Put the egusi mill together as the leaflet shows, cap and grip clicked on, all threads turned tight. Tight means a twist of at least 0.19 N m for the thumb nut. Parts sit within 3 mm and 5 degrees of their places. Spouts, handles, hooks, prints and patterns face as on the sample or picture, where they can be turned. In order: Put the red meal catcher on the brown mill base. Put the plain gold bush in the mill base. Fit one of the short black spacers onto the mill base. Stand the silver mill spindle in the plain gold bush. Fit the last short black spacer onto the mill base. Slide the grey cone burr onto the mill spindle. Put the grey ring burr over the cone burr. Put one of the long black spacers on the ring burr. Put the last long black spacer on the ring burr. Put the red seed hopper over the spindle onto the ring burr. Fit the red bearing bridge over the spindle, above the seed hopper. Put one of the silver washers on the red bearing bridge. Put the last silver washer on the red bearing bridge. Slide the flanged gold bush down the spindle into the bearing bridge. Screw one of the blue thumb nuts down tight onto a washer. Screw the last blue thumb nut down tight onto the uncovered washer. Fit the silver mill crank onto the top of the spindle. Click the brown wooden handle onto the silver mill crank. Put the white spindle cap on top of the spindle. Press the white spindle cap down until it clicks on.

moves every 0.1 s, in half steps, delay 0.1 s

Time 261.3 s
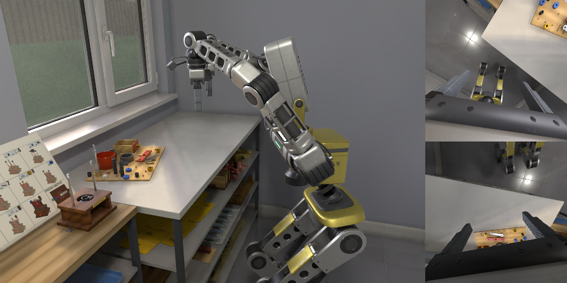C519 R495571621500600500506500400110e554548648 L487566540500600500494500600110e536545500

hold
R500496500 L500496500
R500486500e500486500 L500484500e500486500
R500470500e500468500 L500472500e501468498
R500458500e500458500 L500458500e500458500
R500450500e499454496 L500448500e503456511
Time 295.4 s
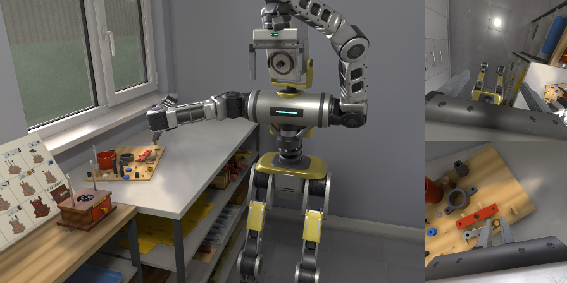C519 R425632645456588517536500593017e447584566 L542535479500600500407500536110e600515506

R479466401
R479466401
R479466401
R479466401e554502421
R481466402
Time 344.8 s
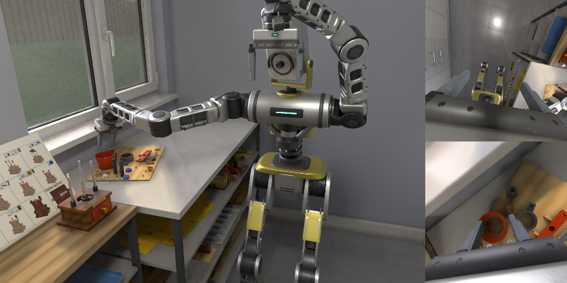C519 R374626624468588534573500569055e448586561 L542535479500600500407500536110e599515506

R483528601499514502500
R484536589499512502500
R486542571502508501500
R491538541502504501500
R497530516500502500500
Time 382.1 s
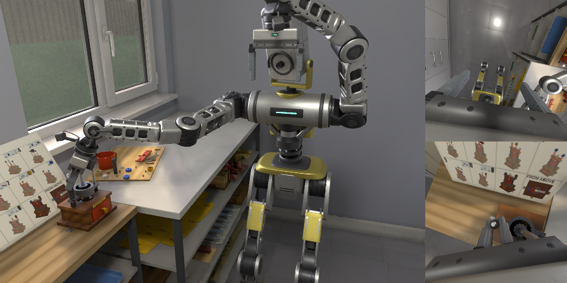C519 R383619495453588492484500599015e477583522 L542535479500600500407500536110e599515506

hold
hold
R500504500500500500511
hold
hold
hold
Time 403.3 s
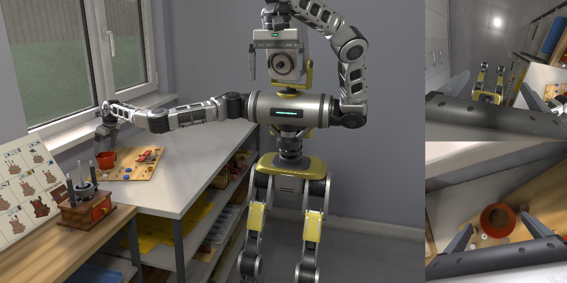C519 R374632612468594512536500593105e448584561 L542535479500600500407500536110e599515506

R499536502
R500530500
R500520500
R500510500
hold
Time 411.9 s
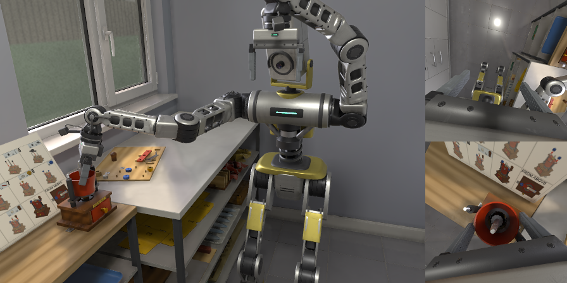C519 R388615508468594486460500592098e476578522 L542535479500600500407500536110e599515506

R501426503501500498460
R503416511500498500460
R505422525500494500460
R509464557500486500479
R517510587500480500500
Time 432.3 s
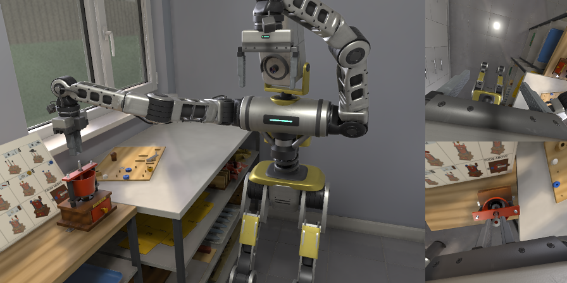C519 R388595504500600500531500595018e458559507 L533535454500600500407500536110e590515481

R501544469500508500500
R499534489
R500516500
hold
R500500500
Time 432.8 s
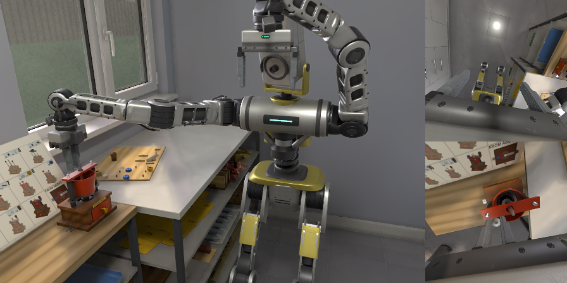C519 R388603498500600500536500593018e459563505 L533535454500600500407500536110e590515481

hold
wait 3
R490502493
R480506485500502500500
R478512485
R483516488
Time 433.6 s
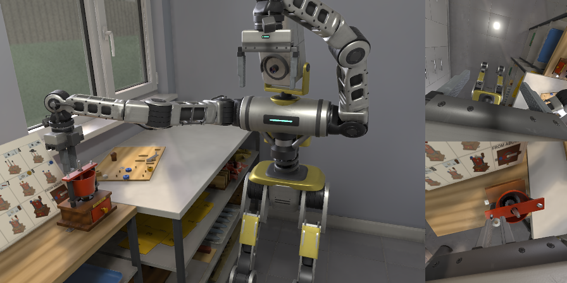C519 R385605496500600500537500593018e456563508 L533535454500600500407500536110e590515481

R492512493
hold
hold
hold
R500502500
R500504500
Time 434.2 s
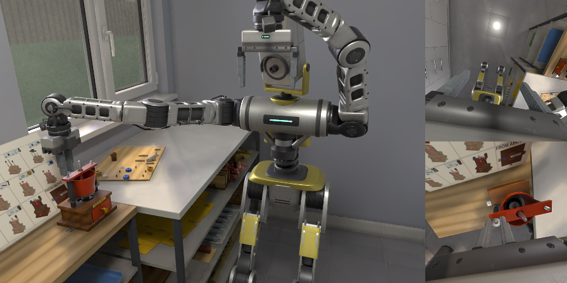C519 R384607495500600500537500593018e453564511 L533535454500600500407500536110e590515481

R501508498
R501510498
hold
hold
hold
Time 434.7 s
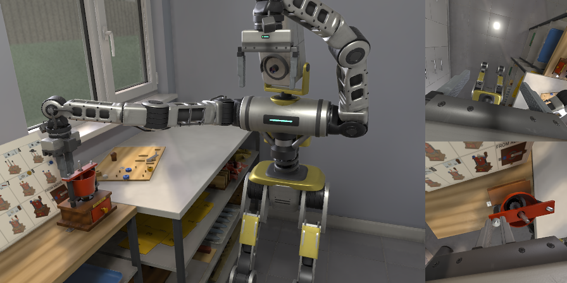C519 R384608495500600500537500593018e454565510 L533535454500600500407500536110e590515481

R500504500
R500508500
R500510500
R500508500
R500506500
hold
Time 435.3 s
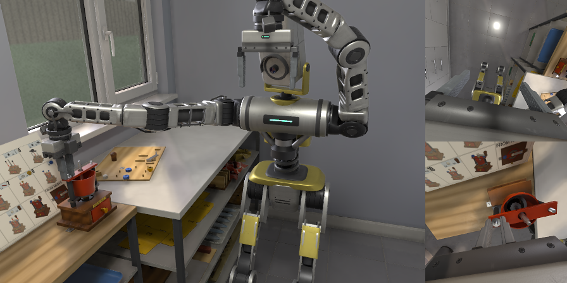C519 R384610495500600500537500593018e454566510 L533535454500600500407500536110e590515481

hold
R500504500500500500511
hold
hold
hold
hold
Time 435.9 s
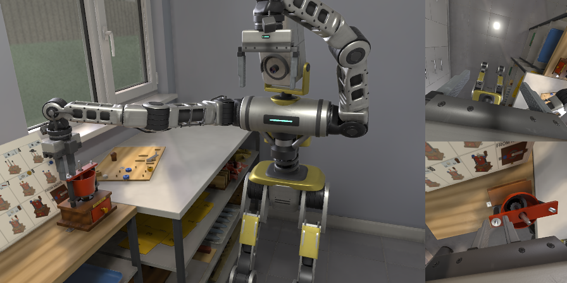C519 R384610495500600500537500593029e454566509 L533535454500600500407500536110e590515481

hold
R499490502
R499474502
R500446508
R500430521500500500507
R504446554
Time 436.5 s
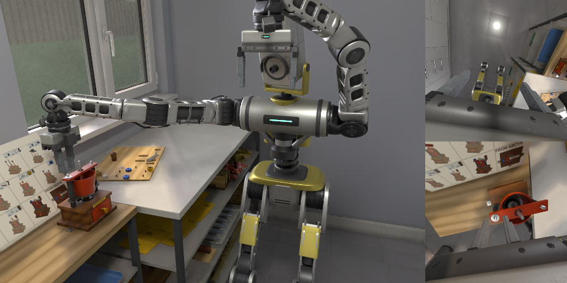C519 R384600497500600500537500593029e453560512 L533535454500600500407500536110e590515481

R507476584
R509502597
R509520604
R509528605
R507530605e494504506
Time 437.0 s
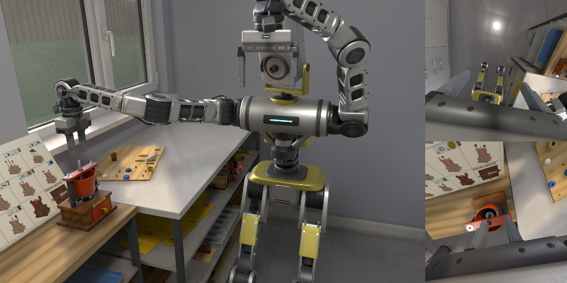C519 R386600523500600500536500593036e455561509 L533535454500600500407500536110e590515481

R507530603e485504514
R509528604
R509528604
R509528604
R507526603
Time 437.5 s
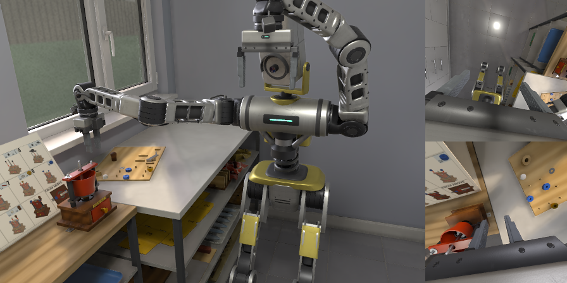C519 R388607549500600500536500593036e451562513 L533535454500600500407500536110e590515481

R507526603
R509528604
R509528604
R507528603
R507528603
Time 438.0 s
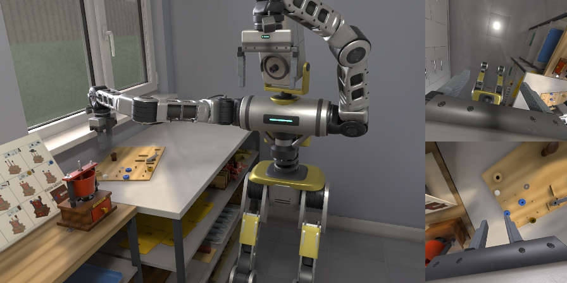C519 R391615577500600500536500593036e443564526 L533535454500600500407500536110e590515481

R509534599
R507542592
R504556579
R505570564
R503576543
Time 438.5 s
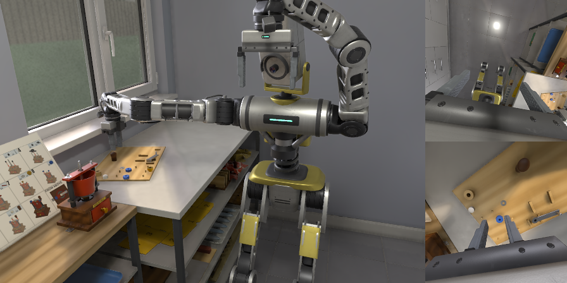C519 R393627602500600500536500593036e437568544 L533535454500600500407500536110e590515481

R502574526
R501558511
R501536504
R500516500
hold
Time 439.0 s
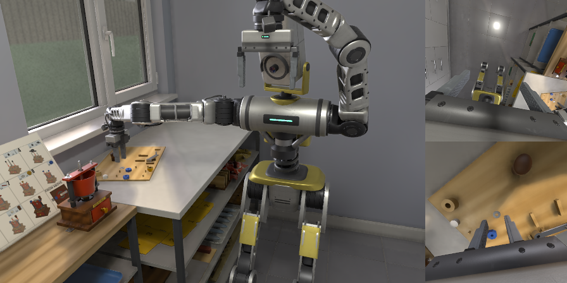C519 R393642607500600500537500593036e435573550 L533535454500600500407500536110e590515481

hold
hold
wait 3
R500510500500498500492
R499520502
R501532503
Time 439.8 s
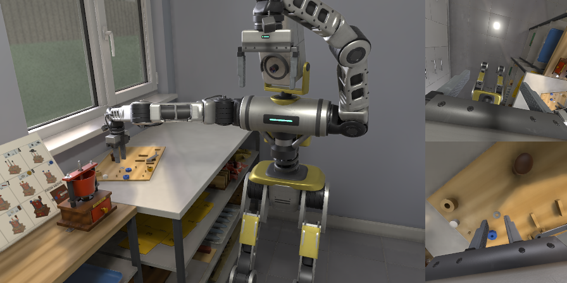C519 R393644607500600500536500593028e435574551 L533535454500600500407500536110e590515481

R501540503
R499534502
R500520500
R501510498
hold
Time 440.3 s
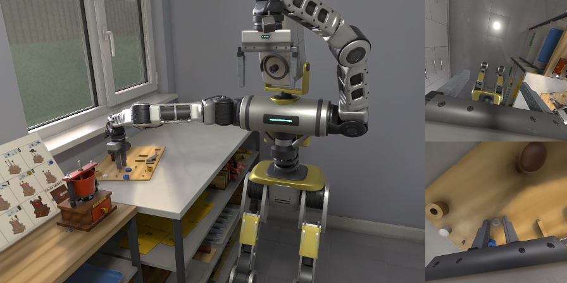C519 R393652607500600500536500593028e435576552 L533535454500600500407500536110e590515481

hold
R500502500500500500472
hold
hold
hold
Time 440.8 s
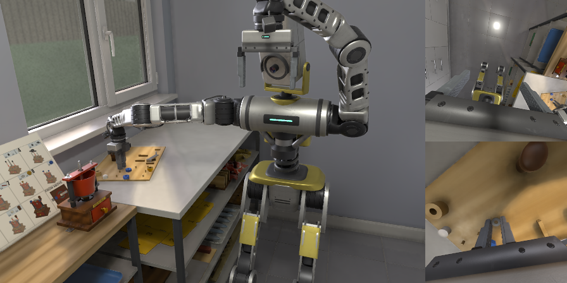C519 R393652607500600500536500593019e435576552 L533535454500600500407500536110e590515481

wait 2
R500490500e498504499
R500476500e497500495
R500452494
R501434484
R503434457
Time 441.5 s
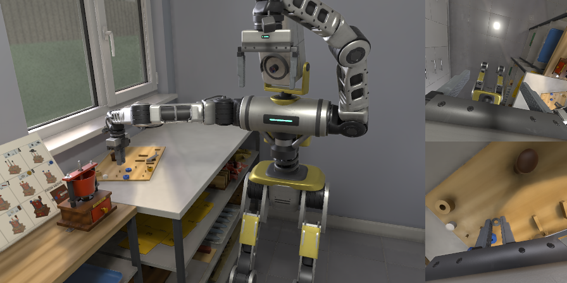C519 R393642606500600500536500593019e436574549 L533535454500600500407500536110e590515481

R503444430
R505452411
R506458408
R506460408
R504460407
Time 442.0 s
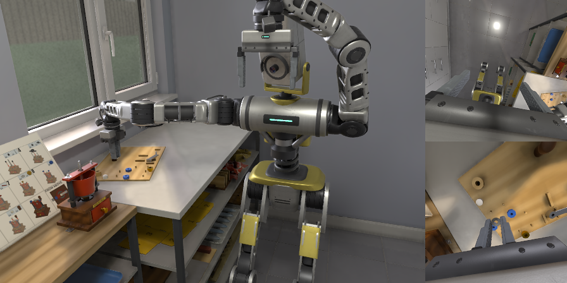C519 R394630586499600500536500593019e440569532 L533535454500600500407500536110e590515481

R504460407
R506460408
R506460408
R506460408e537492451
R506462408
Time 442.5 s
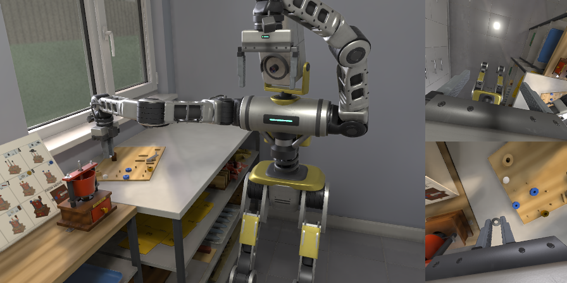C519 R396619560499600500536500593019e450563515 L533535454500600500407500536110e590515481

R504462407
R504460407
R506460408
R504464415
R504470428
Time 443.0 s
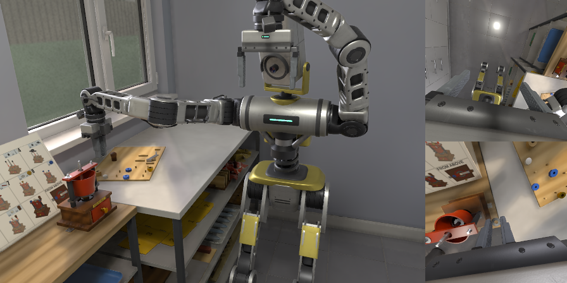C519 R397607533500600501536500593019e463560502 L533535454500600500407500536110e590515481

R504478449
R501486469
R500494485
hold
hold
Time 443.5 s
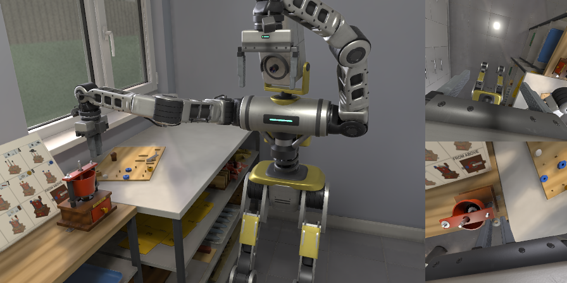C519 R398604524500600500536500593019e465559500 L533535454500600500407500536110e590515481

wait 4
R490502493
R480506485498502499500
R480514485
R485516489
R492512493500500500500
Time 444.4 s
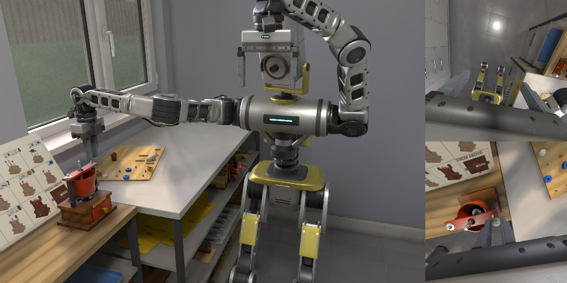C519 R395605522500600500537500593019e463559502 L533535454500600500407500536110e590515481

R497504497
hold
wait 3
R500502500
R500504500
R500508500
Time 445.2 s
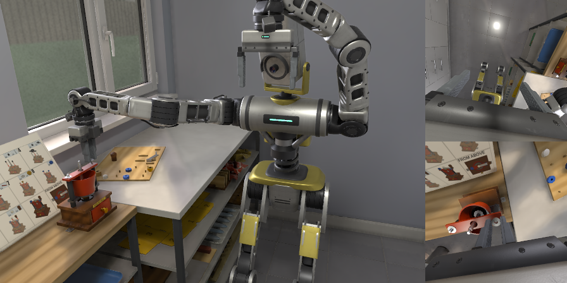C519 R393607521500600499537500593019e462560502 L533535454500600500407500536110e590515481

R500510500
hold
hold
hold
R500504500
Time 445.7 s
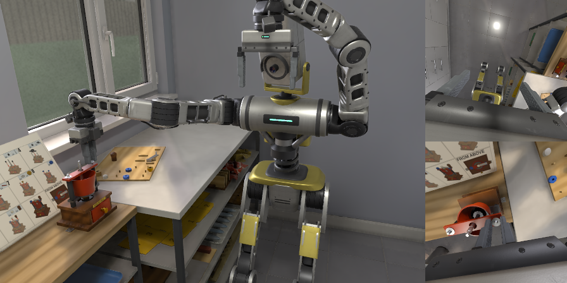C519 R393608521500600499537500593019e462561502 L533535454500600500407500536110e590515481

R500508500
R500510500
R501510498
hold
hold
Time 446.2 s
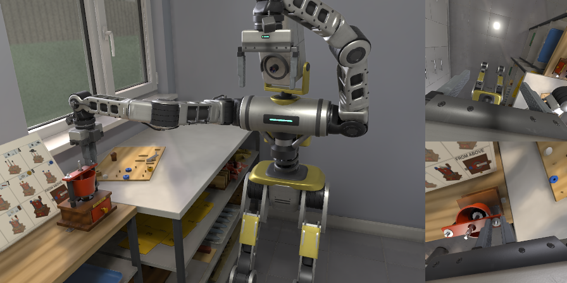C519 R393610521500600500537500593019e462562502 L533535454500600500407500536110e590515481

hold
R500504500501500498510
hold
hold
hold
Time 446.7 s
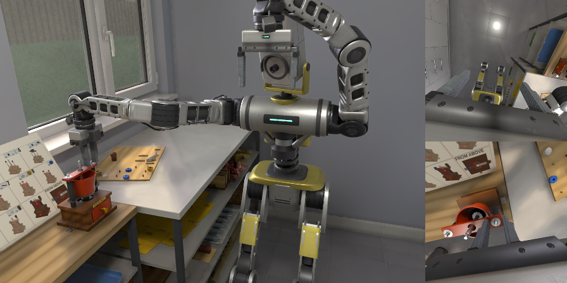C519 R393610521500600500537500593029e462562502 L533535454500600500407500536110e590515481

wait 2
R500492500
R502478501500500500513
R507458513499498502500
R512452529499496502500
R523482553501494503500
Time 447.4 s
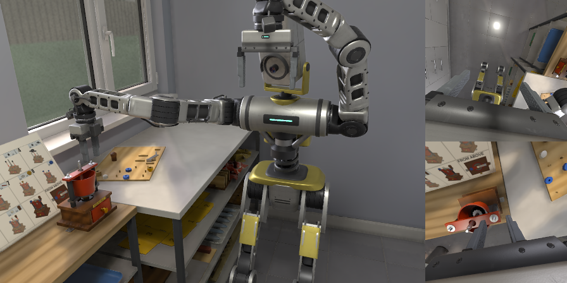C519 R395602524500600500535501594042e463558503 L533535454500600500407500536110e590515481

R532520577501492504500
R538538585503492505500
R539540588503492505500
R539540588503492505500
R537540587502492507500
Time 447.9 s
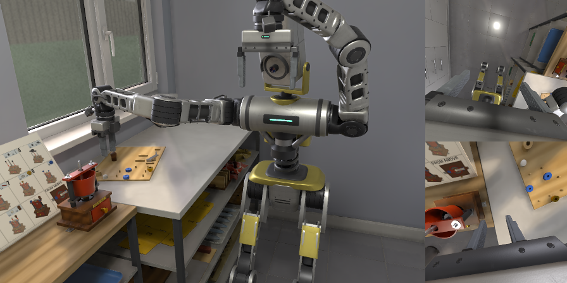C519 R405611547495600501528501596042e464560501 L533535454500600500407500536110e590515481

R538540585502490507500
R538540585503490505500
R538540585503492505500
R538540585503492505500
R537538587503492505500
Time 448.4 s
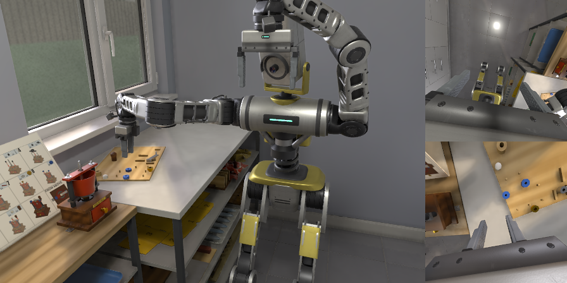C519 R415622570489599502520501598042e457562507 L533535454500600500407500536110e590515481

R537538587503490505500
R538540585501490504500
R537540583501492504500
R530546570503494505500
R523548553503494505500
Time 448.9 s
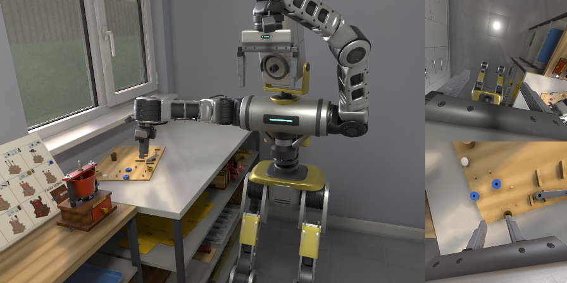C519 R424632591484599502513501599042e447563519 L533535454500600500407500536110e590515481

R514542530
R505530510
R501514503
R500504500
hold
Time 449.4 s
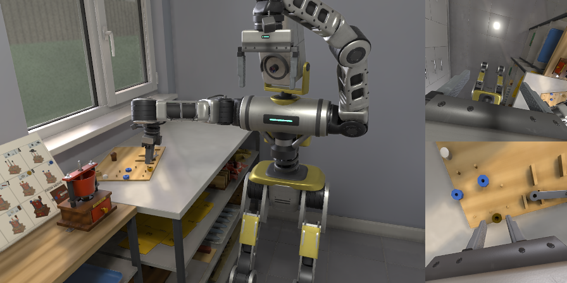C519 R427640597483598502511500599042e443566527 L533535454500600500407500536110e590515481

hold
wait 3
R500508500
R500518500
R500530500500498500500
R500538500
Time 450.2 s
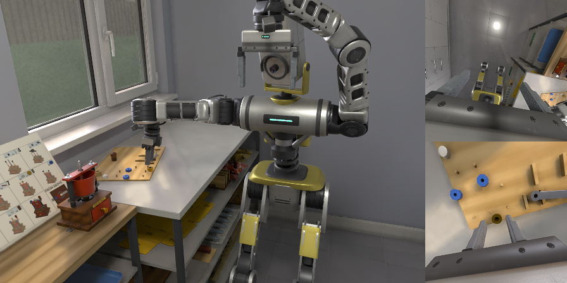C519 R427642597483598502511500599042e442566527 L533535454500600500407500536110e590515481

R502532501
R500520500
R500508500
R500502500
hold
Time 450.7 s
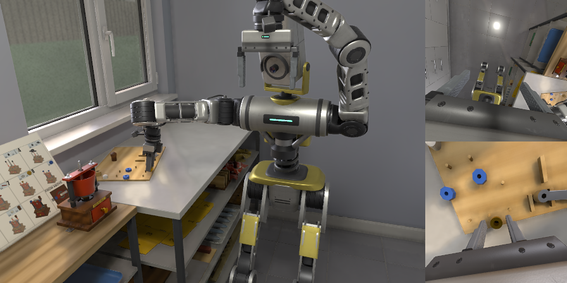C519 R427649597483598502510500599042e441568529 L533535454500600500407500536110e590515481

R500500500500500500460
R500500500500500500460
R500500500500500500460
R500500500500500500490
R500500500500500500490
R500500500500500500490
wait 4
R500486500
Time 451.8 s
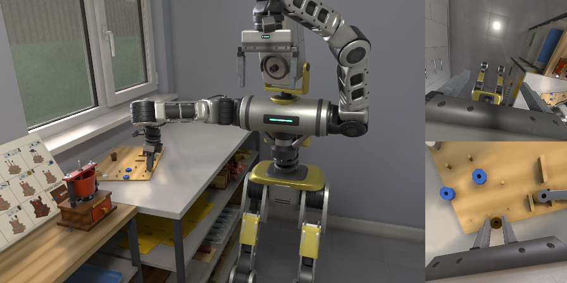C519 R427649597483598502510500599024e441568529 L533535454500600500407500536110e590515481

R501470498
R497446491
R490426478500502500500e520486462
R480430450500506500500
R470444423500508500500
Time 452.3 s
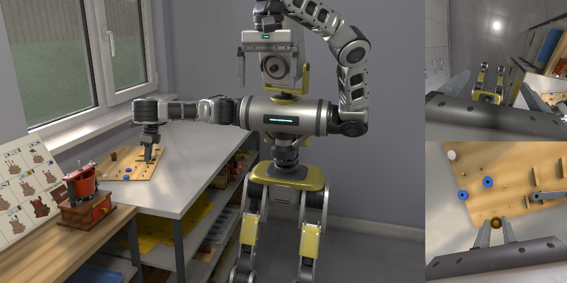C519 R426636593483598502512500599024e444565524 L533535454500600500407500536110e590515481

R462452408498508499500
R460454406498508499500
R462456406500508500500
R462456406500508500500
R462456406500508500500
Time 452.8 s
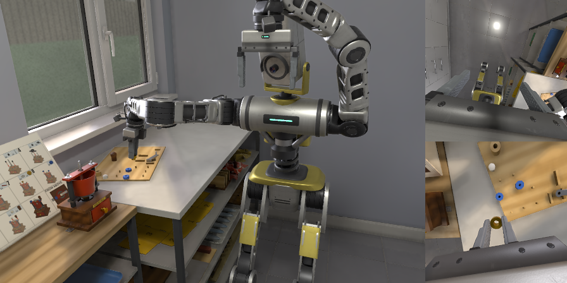C519 R416622568483599504519500598024e459561505 L533535454500600500407500536110e590515481

R462456408499508502500
R462456408497508501500
R462454408498510499500
R462456406500510500500
R462456406500508500500
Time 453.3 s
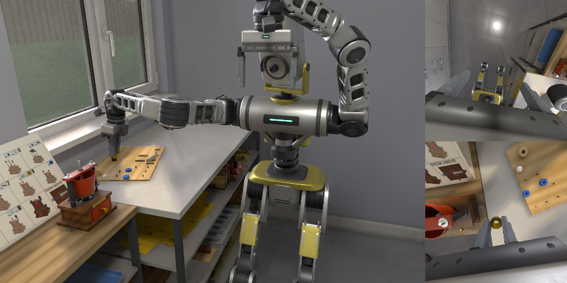C519 R405610543483599505527500596024e470560497 L533535454500600500407500536110e590515481

R462456406500508500500
R462456408499508502500
R464458413497508501500
R469462425498508499500
R477474447
